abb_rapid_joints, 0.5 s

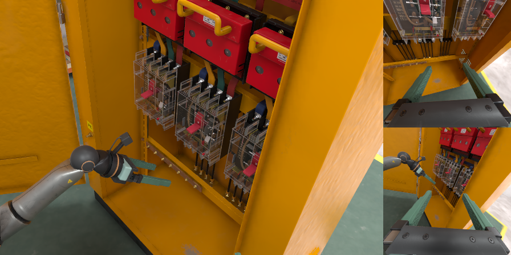R joints -6 33 12 136 -98 55 -42, 414 -156 911, 63 76 -17, 78 -59 21, 80. L joints 13 13 -6 110 -156 64 6, 565 184 764, 79 -29 -54, -21 -96 21, 80. Torso joints 209. Camera 105 -352 1537, 56 52 -64, 72 -69 8
T_ROB_R: MoveAbsJ [-6.1,32.9,11.7,135.6,-98.5,54.9,-42.4], vmax, fine, tool0;
T_ROB_R: g_MoveTo 80.0;
T_ROB_L: MoveAbsJ [13.1,13.0,-6.1,109.5,-155.7,64.0,6.1], vmax, fine, tool0;
T_ROB_L: g_MoveTo 80.0;
Set_torso [209.4];

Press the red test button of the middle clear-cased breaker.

Stop;
